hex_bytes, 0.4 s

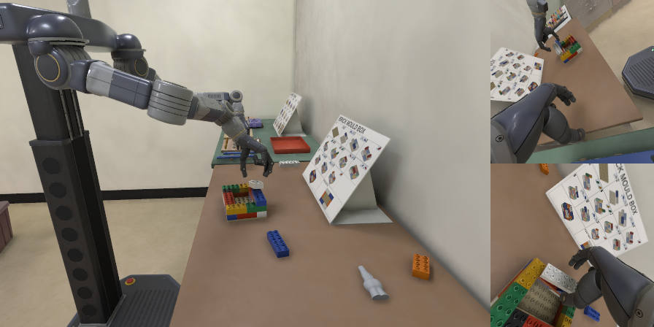R 24 354 935, -1 96 -28, 98 7 19, 58, tips 14 10 124, 24 83 125, 7 83 125, -10 40 66, -22 40 60. L -45 358 1344, 0 100 0, -21 0 98, 58, tips 15 -10 125, 24 -83 126, 7 -83 125, -10 -40 66, -21 -39 59. Base. Camera 465, -1 32 95, 100 3 0

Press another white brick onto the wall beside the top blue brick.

7F77FE82B8037CF7FC648800800800800800800800800800800800800800800800800800800800800800643800800800800800800800800800800800800800800800800800800
